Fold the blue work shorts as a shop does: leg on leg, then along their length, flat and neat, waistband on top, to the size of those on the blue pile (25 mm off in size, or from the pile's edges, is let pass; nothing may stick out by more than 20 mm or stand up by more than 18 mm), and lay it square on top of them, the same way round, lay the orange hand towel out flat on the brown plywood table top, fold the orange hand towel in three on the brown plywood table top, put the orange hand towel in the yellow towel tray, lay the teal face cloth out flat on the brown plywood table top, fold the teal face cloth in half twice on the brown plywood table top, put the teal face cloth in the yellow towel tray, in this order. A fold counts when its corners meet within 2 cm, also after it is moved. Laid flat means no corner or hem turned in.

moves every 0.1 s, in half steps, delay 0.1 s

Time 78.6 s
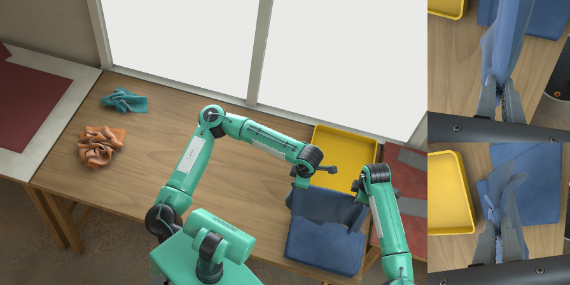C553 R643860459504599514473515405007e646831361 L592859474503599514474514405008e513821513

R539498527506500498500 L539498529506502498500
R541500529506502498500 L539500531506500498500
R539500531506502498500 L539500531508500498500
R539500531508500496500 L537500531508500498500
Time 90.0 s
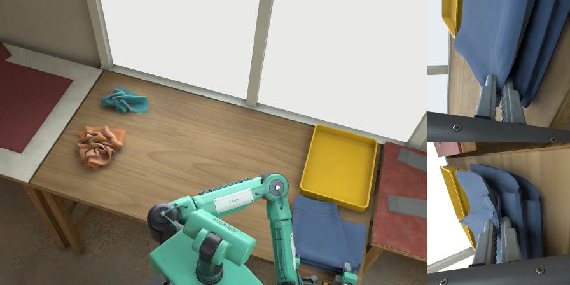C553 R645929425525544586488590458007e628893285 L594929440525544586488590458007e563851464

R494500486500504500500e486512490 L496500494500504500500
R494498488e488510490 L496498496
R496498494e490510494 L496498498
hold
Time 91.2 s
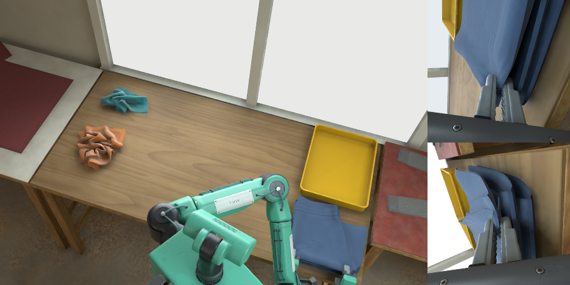C553 R644930423527544586487590458007e625896282 L594930438527544586487590458007e563851464

R498490504e496512504 L498490504
R498488504500502500512e496512506 L500488504500502500512
R498490504e496510506 L500492504
R498492504e496510504 L500494502
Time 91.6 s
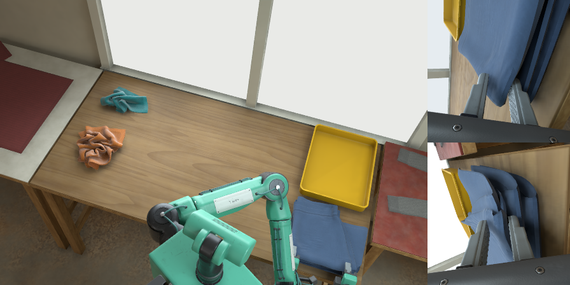C553 R645928423527544586487590458024e624898283 L594928439528544586487590458026e563849465

Re498506502
hold
hold
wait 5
R496498498e498504500 L496498498
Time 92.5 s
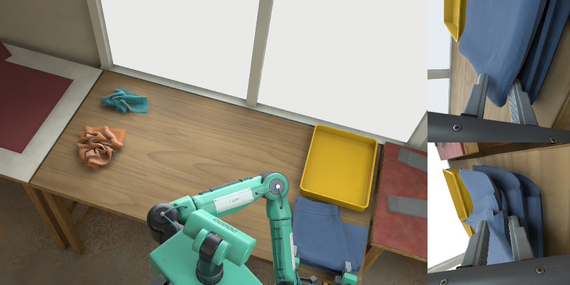C553 R645928423527544586487590459024e624899283 L594928439528544586487590458026e563849465

R494498492498500500500e492506494 L494498492
R489498482e488504486 L489498482498500500500
R489496474498500500500e489492478 L487498474
R485498466496498500500e493480472 L485496466496498502500
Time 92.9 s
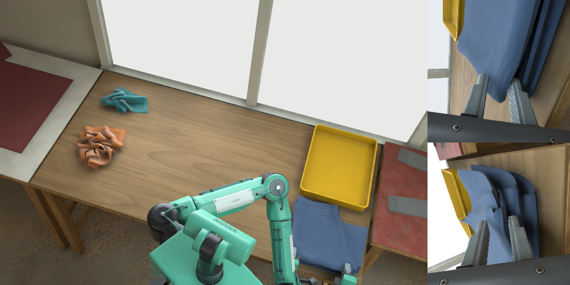C553 R643928420527545585486589457024e621899280 L593928436527545585487590457025e564850463

R483496464496498500500e491478470 L485496462496498502500e507502478
R485496468494500502500e489486474 L485496468496500502500e507498480
R489494476494500502500e494488484 L489496478494500502500e504496488
R494492488490500502500 L492494488490500502500
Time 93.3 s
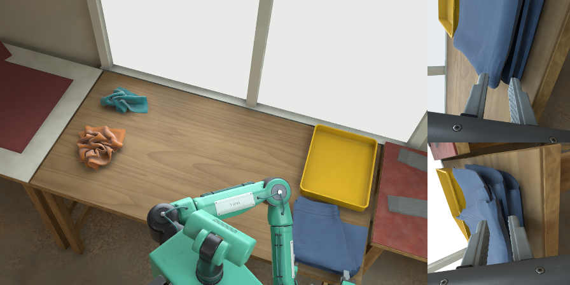C553 R641927413526548584485588454024e620896275 L591927429526548584485588454025e565850460

R496490496486500504500 L496490496486500504500
R496484498482500505500 L498484500482500505500
R496478496482500505500 L498478498482500505500
R498470496482500507500 L496472496482500507500e489460526
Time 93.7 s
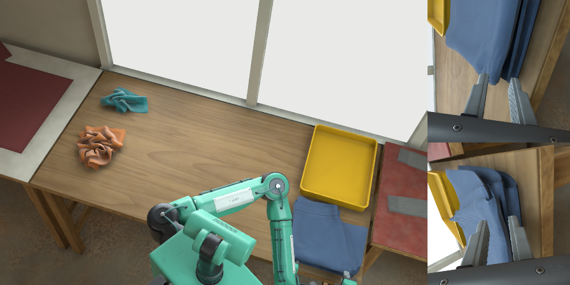C553 R641924412524559577483581444024e624892277 L590924428524558577483581444025e563847465

R498464498482500507500 L496464498482500507500e489442518
R496456498482500507500 L496458498482500505500e485446524
R494456498482500507500 L496458498482500505500e483452525
R496458498484500504500 L496460498484498504500e484446514
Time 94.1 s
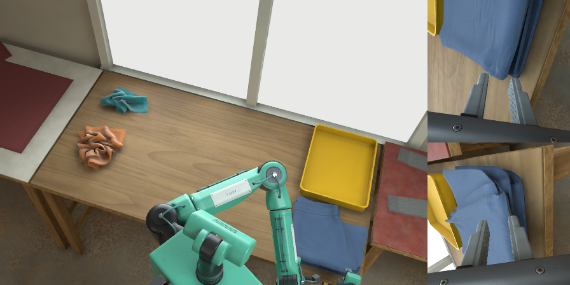C553 R640916412521569569479572434024e629888281 L590916428522569569479572434025e560836470

R496466498488500502500 L496466498488500504500e486456510
R496476498492500502500 L498476498492500504500
R498484500494500502500 L498484500
R498492500
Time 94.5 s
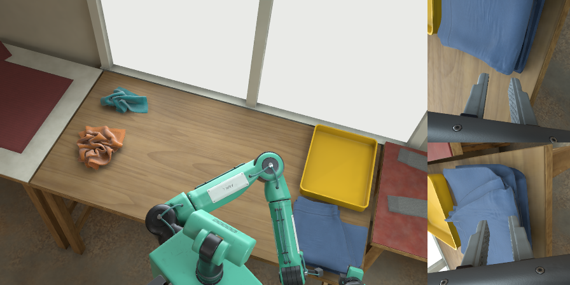C553 R640911411520574564478567429024e632887285 L590911427520574564478567429025e557830472

R498496500
hold
hold
R498496506498496498500
R498494512496494498500
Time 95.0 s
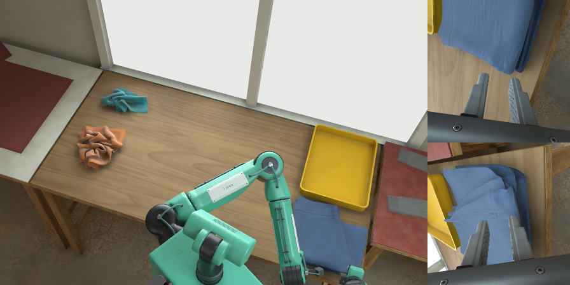C553 R640911411520575563478566429024e632887286 L590911427520574564478567429025e557830472

R501492522492490496500
R501488532488486496503
R503486544484480494500
R504486554480474493500
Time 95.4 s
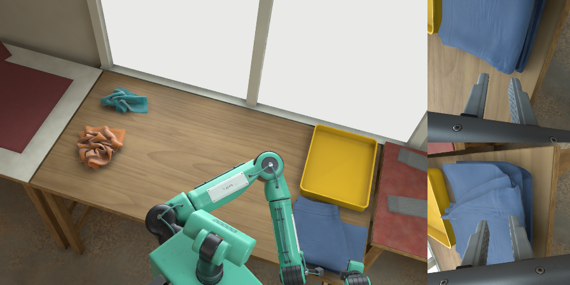C553 R641909417516579560486562422027e637889296 L590911427520574564478567429025e557830472

R504486558480472491500
R504486556478472491500
R504488554478474491500
R504488554478474491503
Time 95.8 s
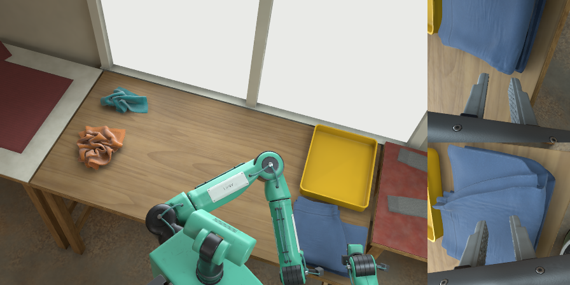C553 R642907429511586549507549413027e643889316 L590911427520574564478567429025e557830472

R501492552478472491500
R501492552480472491500
R501492552480474493500
R501494550478474493500
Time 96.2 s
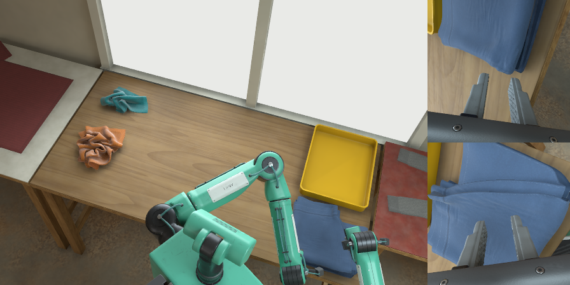C553 R643906440508593537528533410030e646885334 L590911427520574564478567429025e557830472

R501496548480472491500
R499498548482470493500
R497500550484468494500
R497500552488468498503
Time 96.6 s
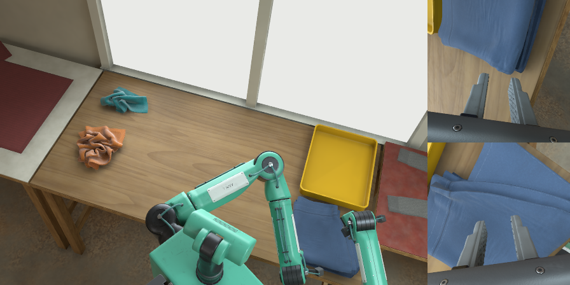C553 R644905451507597524548518414030e646880351 L590911427520574564478567429025e557830472

R496502554490468498500
R496504554490466498500
R494504554488466498500
R493506552488466500500
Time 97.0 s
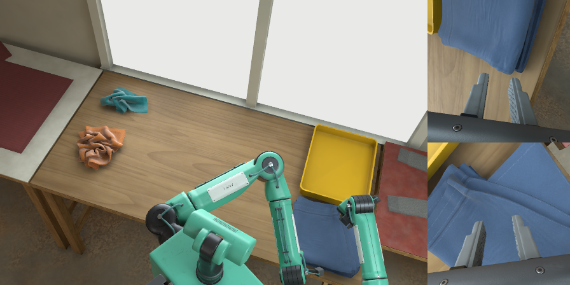C553 R643906462503599517568510427033e643876365 L590911427520574564478567429025e557830472

R491508550490466500500
R493510546490466498500
R493512542490466498500
R495514540490466498500
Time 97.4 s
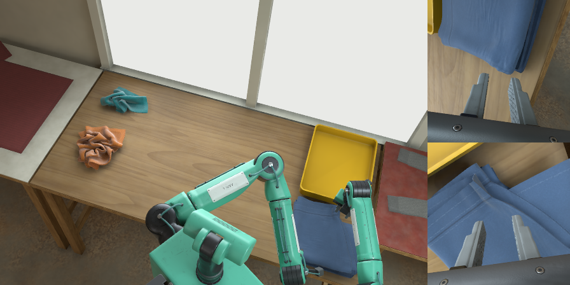C553 R642909473500600508584504446033e638871378 L590911427520574564478567429025e557830472

R495518534490468498500
R497522528490470498500
R499530520494478500500
R498538514498488500500
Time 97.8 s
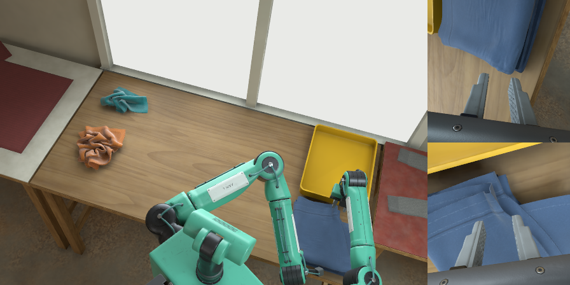C553 R642913480499600500594501467033e633870387 L590911427520574564478567429025e557830472

R498534506
R498522502500498498500
R498510502
hold
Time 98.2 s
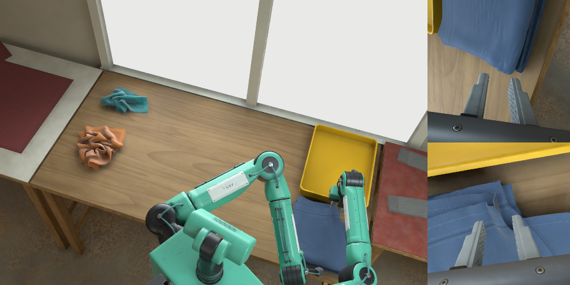C553 R642920481500600499596500471033e632872389 L590911427520574564478567429025e557830472

hold
hold
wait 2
R498496496
hold
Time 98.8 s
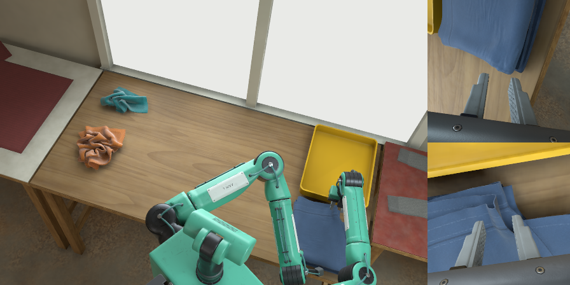C553 R642920482500600500596500470033e632872388 L590911427520574564478567429025e557830472

hold
R498498500
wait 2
R498500498
R498504498
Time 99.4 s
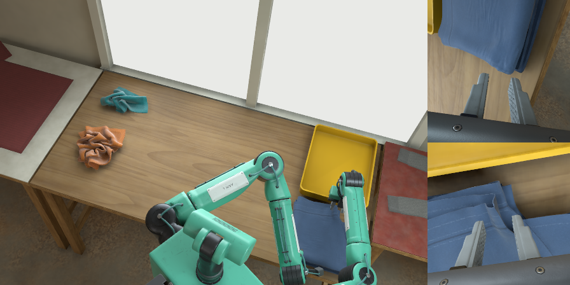C553 R642920481500600500596500470033e632872388 L590911427520574564478567429025e557830472

R498508498502502500500
R498514500
R498520500500502500500
R496524500500504500500
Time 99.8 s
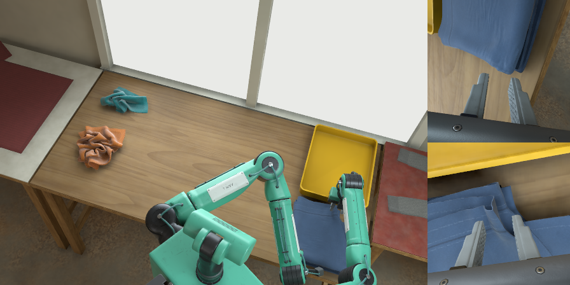C553 R642924481500600500595500469033e632873388 L590911427520574564478567429025e557830472

R498522500
R498516498
R498508498500502498500
R498504500
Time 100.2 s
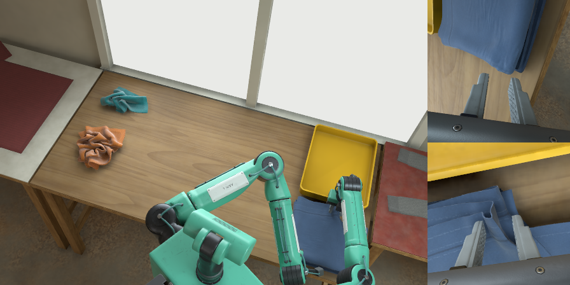C553 R642928481500600500594500467033e631875388 L590911427520574564478567429025e557830472

R498502500
hold
hold
hold
R498498498500500500497
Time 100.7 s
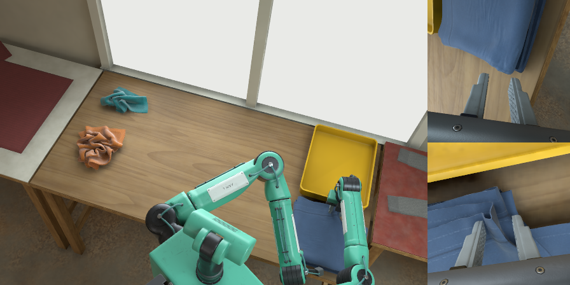C553 R642928481500600500594500467033e631875388 L590911427520574564478567429025e557830472

hold
R498498500500500500497
hold
R498496498500500500497
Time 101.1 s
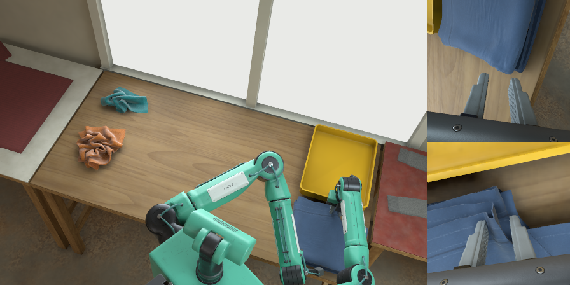C553 R642928481500600500594500467027e631875388 L590911427520574564478567429025e557830472

hold
R498496498500500500497
hold
R498498498500500500497
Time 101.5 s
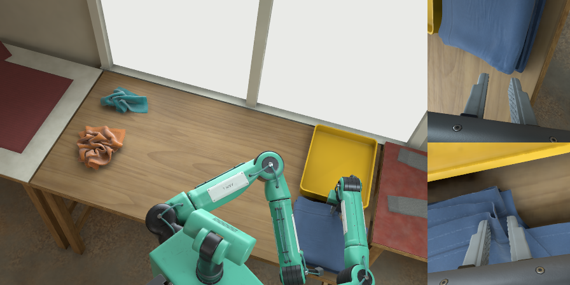C553 R642928481500600500594500467021e631875388 L590911427520574564478567429025e557830472

hold
R498498500500500500497
R498498500
R498498500500500500497
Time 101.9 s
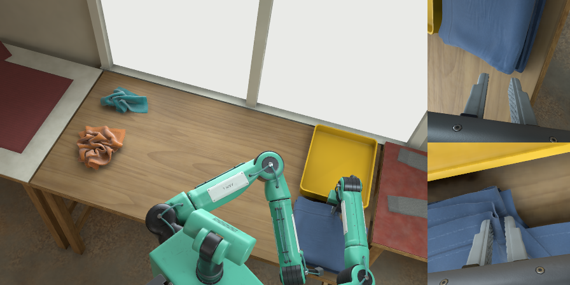C553 R642928481500600500594500467016e631875388 L590911427520574564478567429025e557830472

hold
R498498498500500500497
hold
R496498498500500500497
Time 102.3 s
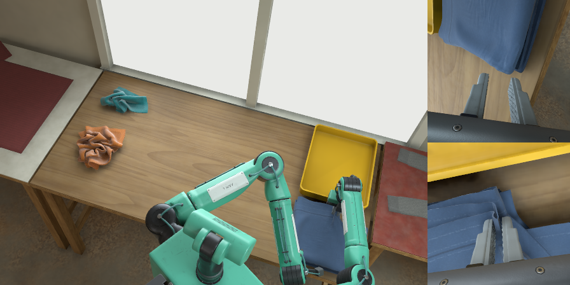C553 R642928481499600500594501467010e631875388 L590911427520574564478567429025e557830472

R496498500
R498498500500500500497
hold
hold
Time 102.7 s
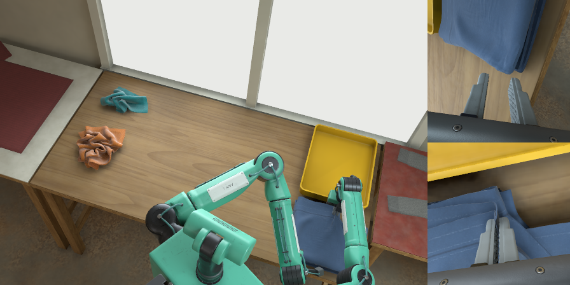C553 R642928481499600500594501467003e631875388 L590911427520574564478567429025e557830472

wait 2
R498498500500500498507
hold
R498498498500500500507
R498498498
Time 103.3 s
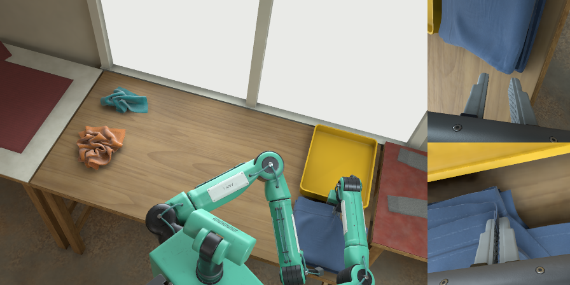C553 R642928481500600500594500467004e631875388 L590911427520574564478567429025e557830472

hold
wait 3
R498496500
hold
R500496504
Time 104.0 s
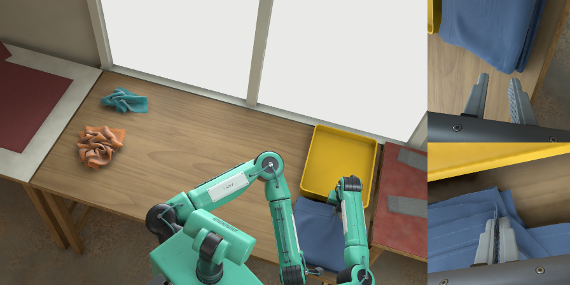C553 R642928481499600500594501467004e631875388 L590911427520574564478567429025e557830472

R502498506
R504498506
R506498508
R506496510500500498500
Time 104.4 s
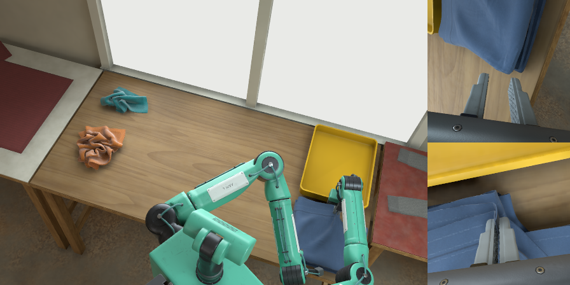C553 R644928483499600500594501467004e630874390 L590911427520574564478567429025e557830472

R506496510
R506496508
R504498504
R502498502
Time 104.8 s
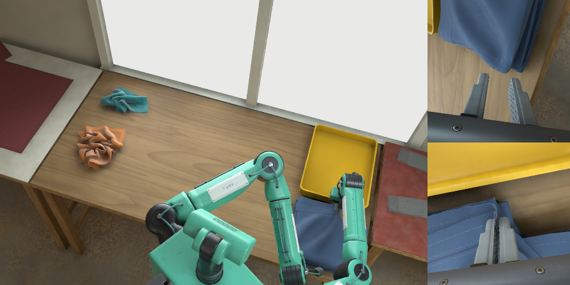C553 R645928484500600500594500467004e629873392 L590911427520574564478567429025e557830472

R500498502
hold
hold
hold
hold
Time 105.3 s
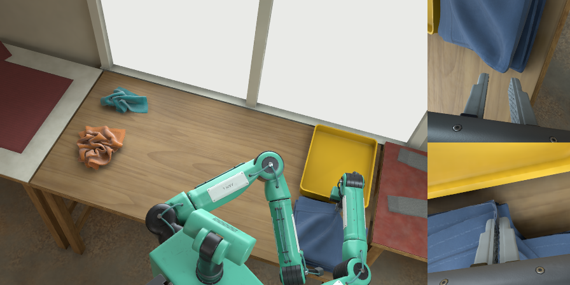C553 R645928485500600500594500467004e629873392 L590911427520574564478567429025e557830472

R500498498500500500509
R500498498500500500510
R502498498500502500507
R504498496500500500512
R508498494
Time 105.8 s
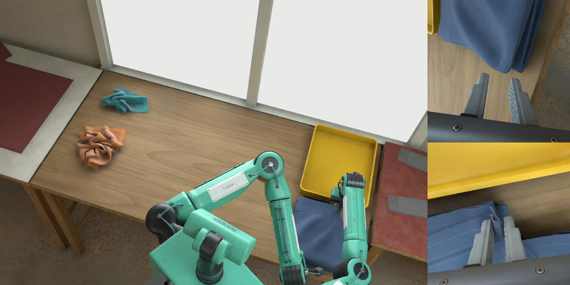C553 R646928485500600500594500466011e629873392 L590911427520574564478567429025e557830472

R510498494502500500512
R512498494
R512498494
R512498496
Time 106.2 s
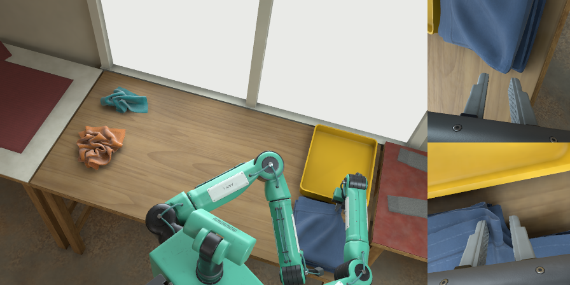C553 R649928483500600501594500467026e630873391 L590911427520574564478567429025e557830472

R510500496
R508500496
R508500496
hold
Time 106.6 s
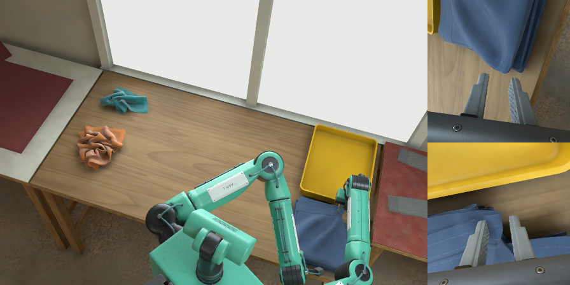C553 R651928483500600501594501467026e630873391 L590911427520574564478567429025e557830472

R502498498
hold
hold
hold
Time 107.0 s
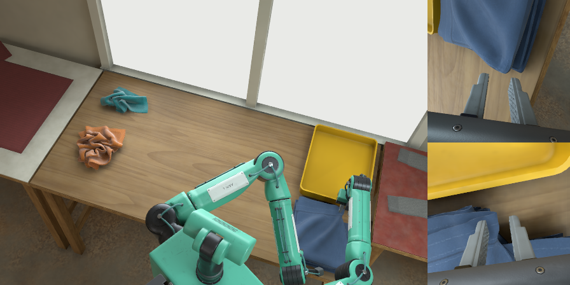C553 R652928483500600501594500467026e630872391 L590911427520574564478567429025e557830472

R496500498
R496504498
R498506498
R498508500
R498508500
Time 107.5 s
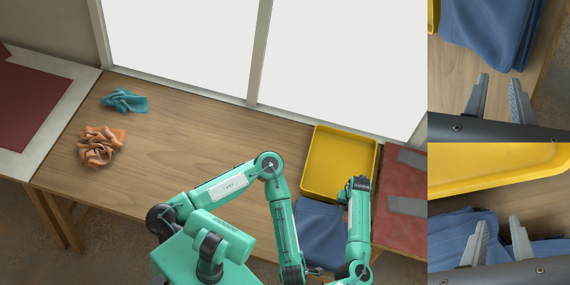C553 R652930483500600501594500467026e629873391 L590911427520574564478567429025e557830472

R498508498
R498506498
R496506498
R496508498
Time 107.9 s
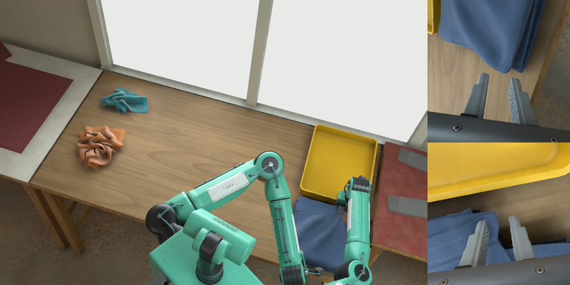C553 R652931483500600501594501467026e629874391 L590911427520574564478567429025e557830472

hold
hold
R498508498
R498508498498500498500
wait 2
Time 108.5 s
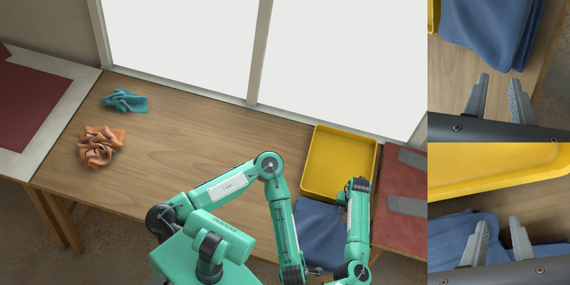C553 R652931483500600500594500466026e629874392 L590911427520574564478567429025e557830472

hold
R498504498
R498498498
R498490498
R498480498
R498468500
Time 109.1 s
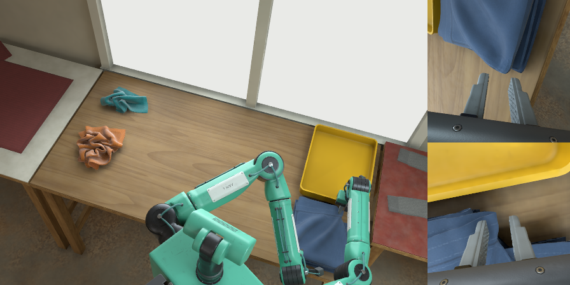C553 R652930483500600500594500467026e629873391 L590911427520574564478567429025e557830472

R498460498
R498458496500502500500
R500460494500506500500
R498464488500508500500
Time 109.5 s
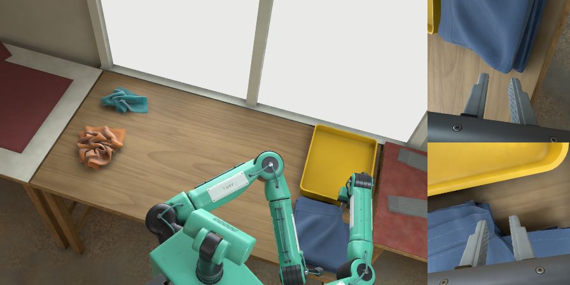C553 R653922482500600500594500465026e631869390 L590911427520574564478567429025e557830472

R495468480500510500500
R495468472500512500500
R495470468500510500500
R497474470498508500500
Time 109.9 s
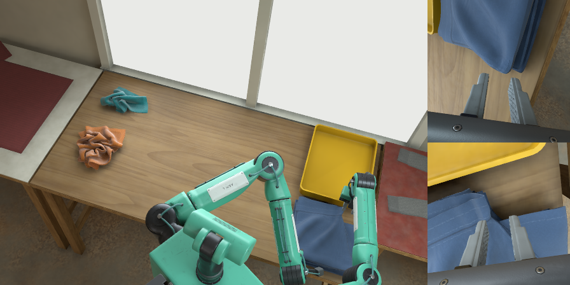C553 R652916477500600500591500458026e636868384 L590911427520574564478567429025e557830472

R495480474498508500500
R495486482
R496492488500502500500
hold
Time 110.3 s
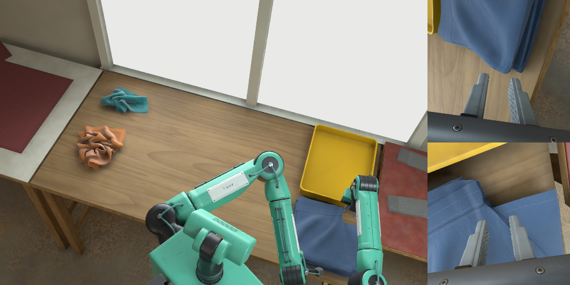C553 R652913473500600500589500454026e638868380 L590911427520574564478567429025e557830472

hold
R498498500
hold
R496496500500500500503
R494496494500502500500
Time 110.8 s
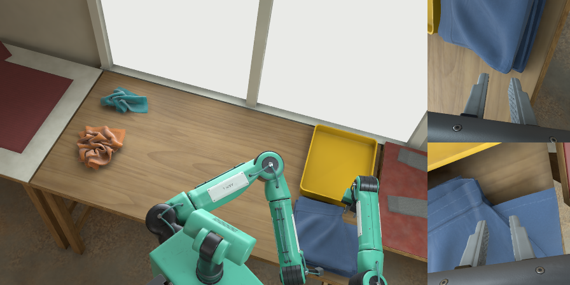C553 R652913472500600500589500454029e638867380 L590911427520574564478567429025e557830472

R492494488
R487492476500506500500
R481486465500508500504
R475482449500510500500
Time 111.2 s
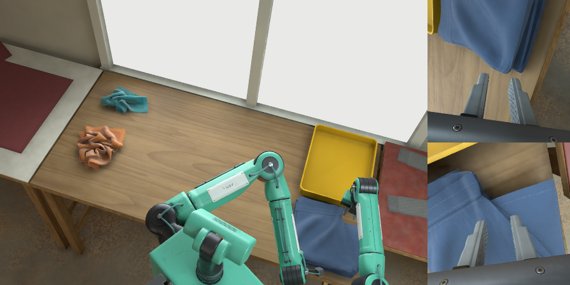C553 R650911468500600500587500451033e640868375 L590911427520574564478567429025e557830472

R470480439500512500503
R468478435500514500500
R466478437500514500503e520492445
R466478437498514500500e520484441
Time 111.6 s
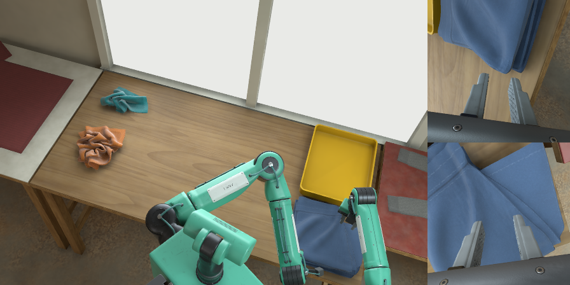C553 R644907455501600500582500443039e646869362 L590911427520574564478567429025e557830472

R466476437498514502500e516488446
R466478435498514502500e516480444
R468478435500514500505e516474440
R468478435500514500500
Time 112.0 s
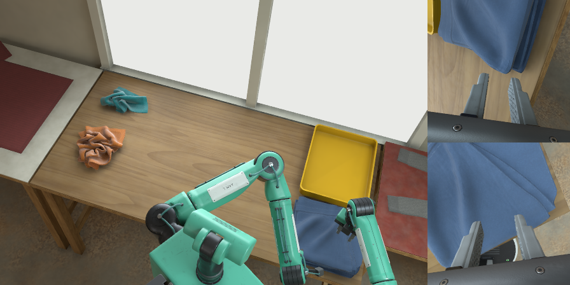C553 R638903441501600500576500435044e650864349 L590911427520574564478567429025e557830472

R466476437500514502503
R466476437498512502500e507488450
R468478439498512500500e507472450
R472480447500512500500e505470454
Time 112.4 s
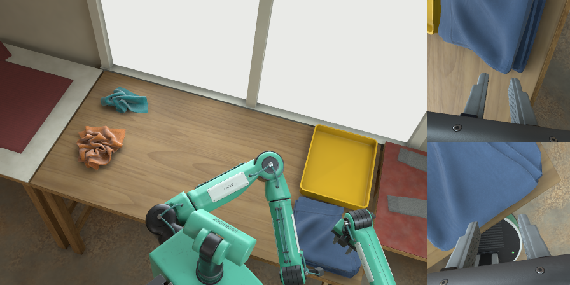C553 R632899427500600500569500428047e651861337 L590911427520574564478567429025e557830472

R477484459500510500503
R483490472498506502500
R490494484
R494496492500502500500
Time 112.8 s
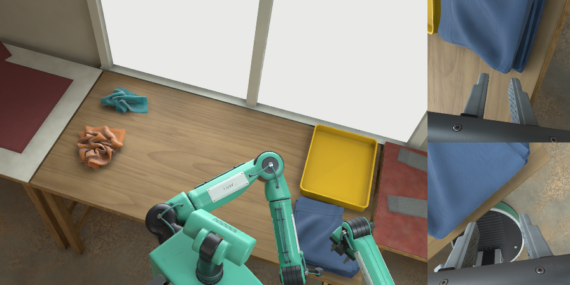C553 R628897420500600500565500424050e652858332 L590911427520574564478567429025e557830472

hold
hold
hold
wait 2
R496498502
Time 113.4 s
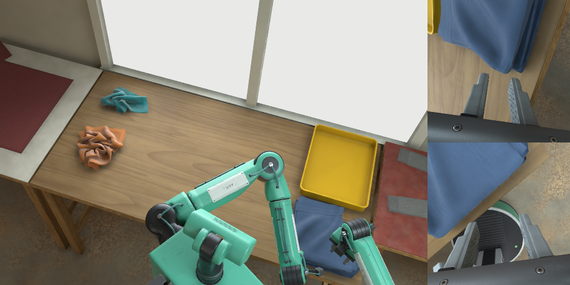C553 R628896420500600500565500424050e652858331 L590911427520574564478567429025e557830472

hold
hold
hold
L498498504498498498500
L500496512494496498500
